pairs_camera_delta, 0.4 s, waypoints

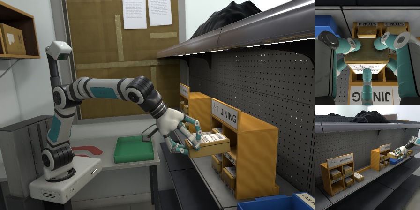R 111 133 726, 66 72 22, 53 -66 53, 57, tips 0 -33 144, 31 -12 144, 28 33 147, -20 27 144, -41 -17 146. Base. Camera 479, -6 -98 -21

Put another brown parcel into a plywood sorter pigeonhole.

position x=+37 y=+2 z=+6 rotation rx=+0.1 ry=-0.6 rz=+0.3 grip=-15 thumb thumb_x=+0 thumb_y=+2 thumb_z=-1 index index_x=-6 index_y=+4 index_z=-3 middle middle_x=-10 middle_y=-13 middle_z=-6 ring ring_x=+2 ring_y=-4 ring_z=-1 little little_x=+16 little_y=+7 little_z=-5
